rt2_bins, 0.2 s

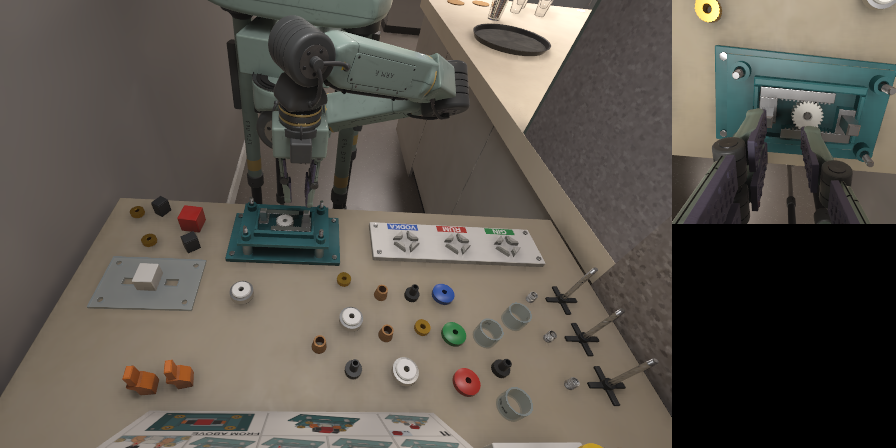R 477 102 150, 0 -1 -100, 30 -95 1, 25. Base. Camera 929 219 571, -68 -6 -73, -19 98 9

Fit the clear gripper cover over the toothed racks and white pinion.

0 141 109 128 128 128 158 195 128 128 128
